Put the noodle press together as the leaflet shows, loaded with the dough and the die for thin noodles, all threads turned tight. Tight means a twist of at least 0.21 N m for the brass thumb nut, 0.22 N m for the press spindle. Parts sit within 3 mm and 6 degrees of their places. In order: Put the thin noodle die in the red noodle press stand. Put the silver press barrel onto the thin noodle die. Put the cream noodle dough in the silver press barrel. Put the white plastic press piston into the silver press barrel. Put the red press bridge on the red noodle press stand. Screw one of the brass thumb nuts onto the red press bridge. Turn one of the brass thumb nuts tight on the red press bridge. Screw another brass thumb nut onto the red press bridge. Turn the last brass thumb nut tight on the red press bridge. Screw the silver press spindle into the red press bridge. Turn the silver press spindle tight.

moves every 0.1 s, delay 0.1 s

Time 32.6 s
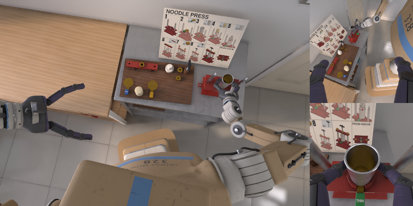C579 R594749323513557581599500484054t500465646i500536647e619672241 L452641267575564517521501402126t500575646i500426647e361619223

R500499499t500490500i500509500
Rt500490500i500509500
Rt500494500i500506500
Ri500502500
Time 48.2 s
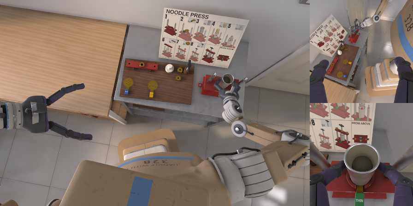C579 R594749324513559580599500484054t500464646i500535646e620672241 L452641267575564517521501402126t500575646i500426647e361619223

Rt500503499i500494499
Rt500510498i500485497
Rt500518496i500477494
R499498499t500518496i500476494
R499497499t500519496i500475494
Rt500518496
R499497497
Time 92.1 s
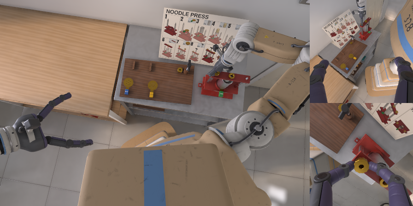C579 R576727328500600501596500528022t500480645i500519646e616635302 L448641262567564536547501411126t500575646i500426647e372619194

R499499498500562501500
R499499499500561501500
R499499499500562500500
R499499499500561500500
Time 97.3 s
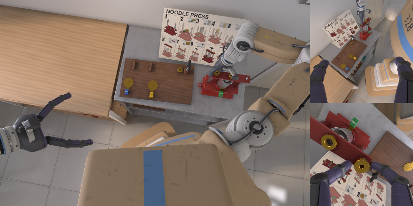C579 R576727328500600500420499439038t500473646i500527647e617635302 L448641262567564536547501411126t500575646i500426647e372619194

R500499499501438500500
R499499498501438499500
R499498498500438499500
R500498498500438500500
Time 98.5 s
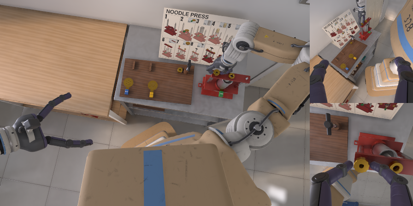C579 R576727328500600500599500516030t500477646i500523647e616635302 L448641262567564536547501411126t500575646i500426647e372619194

Rt500505500i500495500
Rt500501500i500499500
Rt500510496i500484494
Rt500520491i500470485
R500499499501504500500t500527487i500461478
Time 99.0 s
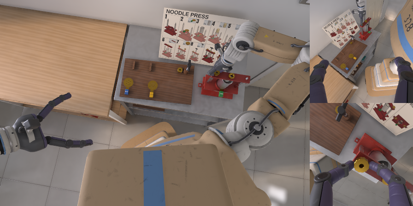C579 R576727328500600500592500539024t500480646i500520647e616635302 L448641262567564536547501411126t500575646i500426647e372619194

R500498499501524500500
R500498498500547500500t500527487
R500498499500560500500
R500498499500562500500e499497503
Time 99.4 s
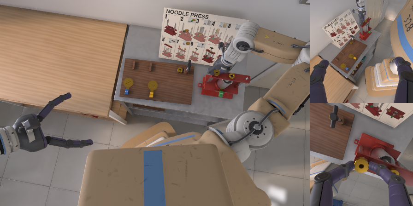C579 R576727328500600500600500496022t500480645i500519646e617635302 L448641262567564536547501411126t500575646i500426647e372619194

R500498499500563500500
R500498498500563500500
R500498498500563500500
R500498498500563500500
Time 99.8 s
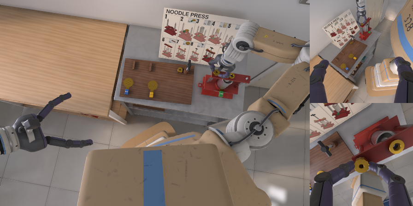C579 R576727328500600500559500420022t500480645i500519646e616635302 L448641262567564536547501411126t500575646i500426647e372619194

R500498498500562500500
R500498498500562500500
R500498498500563500500
R500498498500562500500
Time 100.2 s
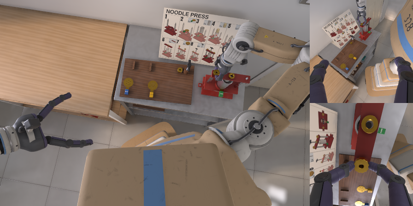C579 R576727328500600500475500403022t500480645i500519646e617635302 L448641262567564536547501411126t500575646i500426647e372619194

R500498498500562500500
R500498498500563500500
R500498498500563501500
R500498498500562501500e499498502
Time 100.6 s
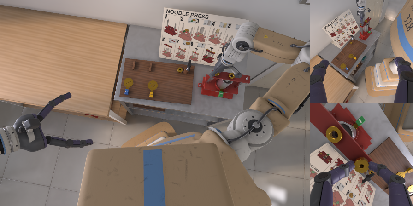C579 R576727328500600500409501458022t500480645i500519646e617636302 L448641262567564536547501411126t500575646i500426647e372619194

R500498498500562500500
R500498498499561500500
R500498498500562500500
R500498498500562500500
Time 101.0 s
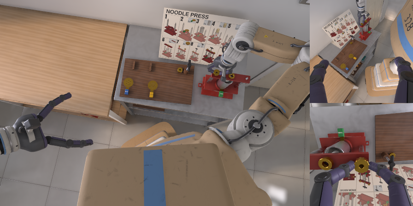C579 R576727328500600500410500544022t500481645i500519646e616635302 L448641262567564536547501411126t500575646i500426647e372619194

R500498498500562500500
R500498498500562501500
R500498498501563500500
R500498498500559500500
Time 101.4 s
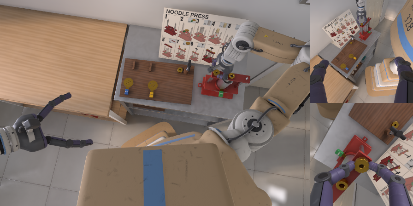C579 R576727328500600500477500597022t500481645i500519646e617636302 L448641262567564536547501411126t500575646i500426647e372619194

R499498499500538500500
R500498499500515500500
hold
hold
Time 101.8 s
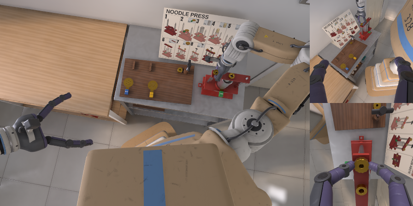C579 R576727328500600500523500597022t500481645i500519646e616636302 L448641262567564536547501411126t500575646i500426647e372619194

Rt500520491i500470486
Rt500507498i500489497
Rt500499500i500501500
Rt500497500i500503500
Rt500496500i500504500
Rt500494500i500506500
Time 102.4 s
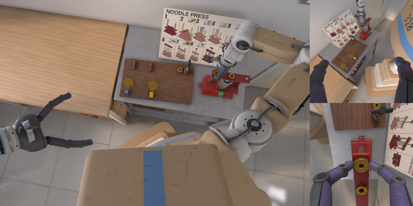C579 R576727328500600500522500597029t500477646i500523646e616636302 L448641262567564536547501411126t500575646i500426647e372619194

hold
Rt500498500i500503500
R499498498
hold
hold
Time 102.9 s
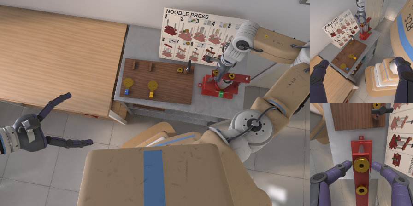C579 R576727328500600500522500597038t500473646i500527647e616636302 L448641262567564536547501411126t500575646i500426647e372619194

hold
R500499499500496500500
R500499499500475500500
R500499498501453500500
R500498498501440500500
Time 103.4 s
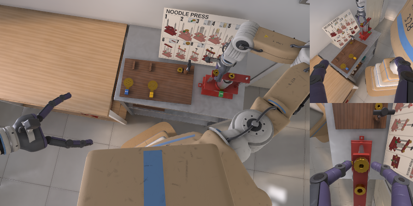C579 R576727328500600500499500600038t500473646i500527647e617636302 L448641262567564536547501411126t500575646i500426647e372619194

R500498499500439500500
R499498499500438500500
R499499499500437500500
R500499498500437500500
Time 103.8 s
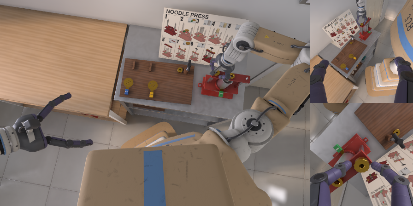C579 R576727328500600500423500564038t500473646i500527647e617636302 L448641262567564536547501411126t500575646i500426647e372619194

R500498498500438500500
R500498499500437500500
R500498499500436500500
R500499499501438500500
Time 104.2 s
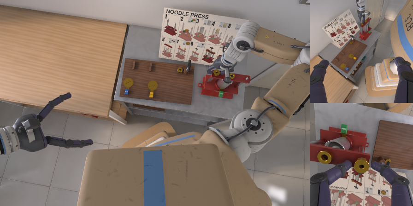C579 R576727328500600500402500480038t500473646i500527647e617636302 L448641262567564536547501411126t500575646i500426647e372619194

R500499498501438500500
R500498498501437499500e499497503
R499498498500438499500
R499498499500437500500
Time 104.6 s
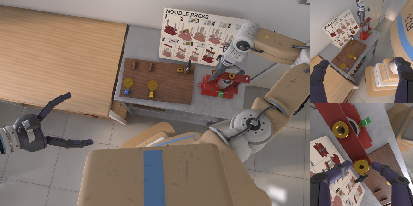C579 R576727328500600500454500411038t500473646i500527647e617635302 L448641262567564536547501411126t500575646i500426647e372619194

R500499498500438500500
R500498499501438500500
R500498499501438500500
R500498499500437500500
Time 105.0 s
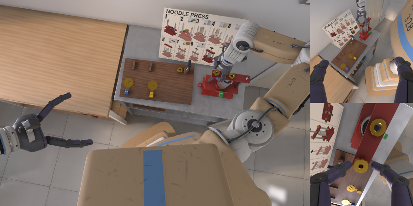C579 R576727328500600500539500408038t500473646i500527647e617636302 L448641262567564536547501411126t500575646i500426647e372619194

R500499499500437500500
R500499498500438500500
R500499498501437500500t500504500i500495500
R500498499501438500500
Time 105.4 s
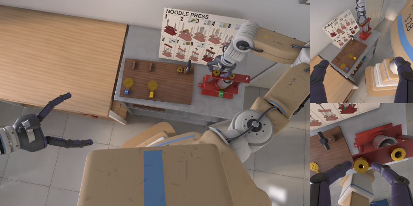C579 R576727328500600500596500473038t500473646i500527647e617636302 L448641262567564536547501411126t500575646i500426647e372619194

R499498499500441500500t500504500i500495500
R499498498500463500500t500504500i500495500
R500499498500486500500t500504500i500495500
Rt500501500i500501500
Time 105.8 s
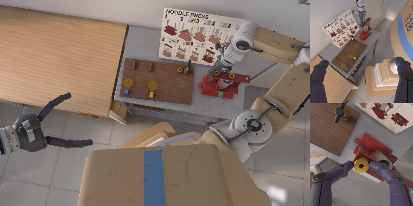C579 R576727328500600500592500538027t500478646i500522647e617636302 L448641262567564536547501411126t500575646i500426647e372619194

Rt500509497i500485495
Rt500520492i500471487
R500498499500504500500t500527487i500461479
R500498499500524500500i500463479
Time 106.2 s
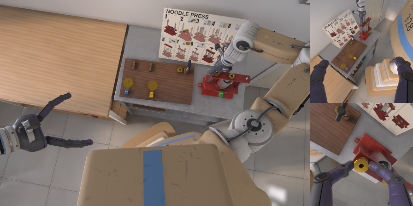C579 R576727328500600500592500538023t500479646i500519646e617636302 L448641262567564536547501411126t500575646i500426647e372619194

R500498499500547500500t500527487i500462479e499497503
R500498499500559500500
R500498499500562500500
R500498499500562500500
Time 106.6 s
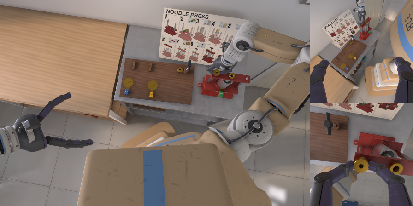C579 R576727328500600500597500474022t500480645i500519646e617635302 L448641262567564536547501411126t500575646i500426647e372619194

R500498499500563499500
R500498499500562499500
R500498499500562500500
R500498499501564500500
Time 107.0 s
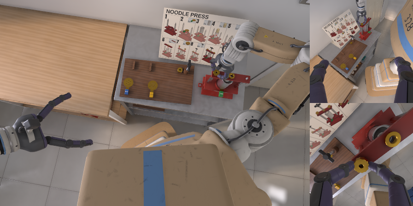C579 R576727328500600500540500408022t500480645i500519646e616636302 L448641262567564536547501412126t500575646i500426647e372619194

R501498498500562500500
R501498498500562500500
R501498498500561500500
R500498498500563500500
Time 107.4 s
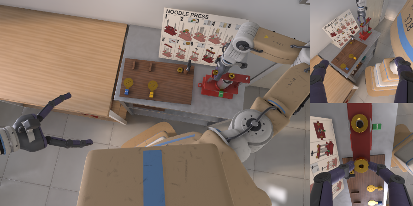C579 R576727328500600500455500411022t500480645i500519646e617636302 L448641262567564536547501411126t500575646i500426647e372619194

R501498498500563500500
R501498498500562500500e499499502
R500498498500562500500
R500498498500563500500
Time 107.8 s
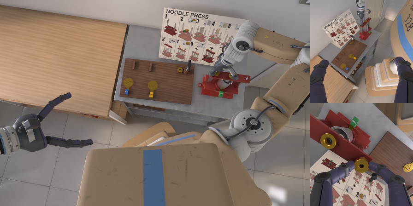C579 R576727328500600500402500480022t500480645i500519646e617636302 L448641262567564536547501411126t500575646i500426647e372619194

R500498498500561500500
R500498498500563501500
R500498498500564501500
R500498498500564500500
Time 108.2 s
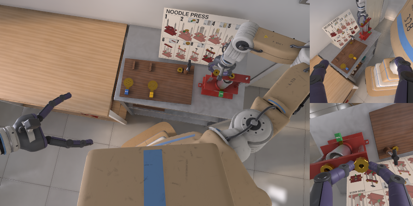C579 R576727328500600500422500563022t500480645i500519646e617636302 L448641262567564536547501411126t500575646i500426647e372619194

R500498498500561500500
R500498498500563500500e499499502
R500498498500559500500
R499498498500537500500
